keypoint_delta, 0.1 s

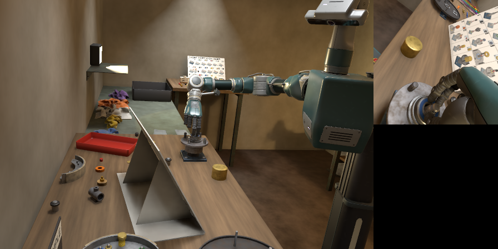R 74 436 1313, -1 100 -2, 1 -2 -100, 17, tips 15 31 124, 23 63 125, 6 63 125, -10 40 66, -22 39 60. Base. Camera 555, 2 29 96, 100 -8 0

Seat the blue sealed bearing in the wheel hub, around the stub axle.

R500512500501501507502501495t499496501i501503501m500502501r500500500l500500499 B500500500
